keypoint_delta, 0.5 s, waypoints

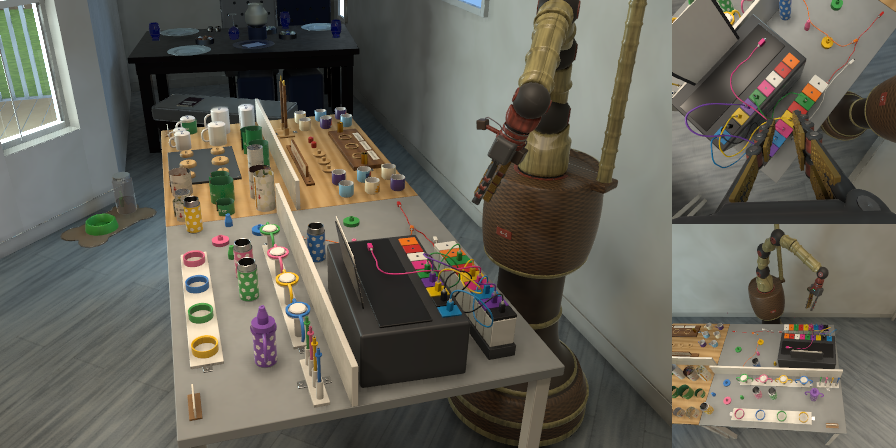R 358 717 1515, -29 94 20, 58 0 82, 28. Base. Camera 1102, -1 47 89, 100 1 0

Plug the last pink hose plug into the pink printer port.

R415480541547516486585516432 B500500500
